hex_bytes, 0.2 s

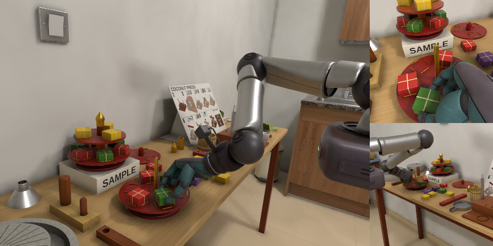R -27 332 574, -58 77 -28, -44 0 90, 24, tips 15 19 124, 15 71 126, 6 45 63, -10 43 55, -22 42 51. Base. Camera 395, 2 25 97, 100 -7 0

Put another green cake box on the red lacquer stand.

7DE80782B800800800E81800800800800800800800800800800800800800800800800800800
